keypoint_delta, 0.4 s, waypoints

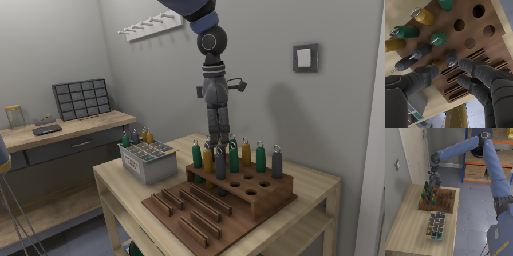R 53 228 658, 0 100 9, -2 9 -100, 30, tips 0 -27 176, 15 25 178, -15 25 178. Base. Camera 432, -3 28 96, 100 10 0

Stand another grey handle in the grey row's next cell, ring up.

R500546501502501500502501500t500500500i500500500m500500500 B500500500
